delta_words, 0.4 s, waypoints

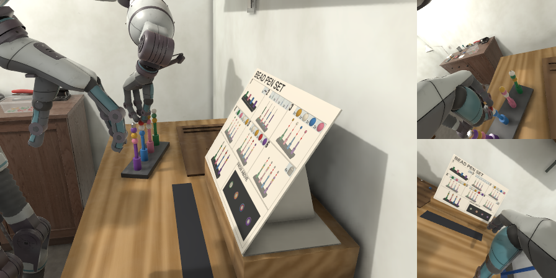R -226 193 499, 0 100 0, 100 0 -1, 119, tips 21 -14 152, 30 130 154, 6 130 155. L -224 305 983, 0 100 0, 79 0 -62, 4, tips 22 -44 153, 35 -68 155, 8 -67 154. Base. Camera 482, 0 37 93, 100 1 0

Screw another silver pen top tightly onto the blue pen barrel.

Rt500500500i500500500 L right 1 away 2 ccw 26 open 23t500508500i499484499m501484500 B500500500
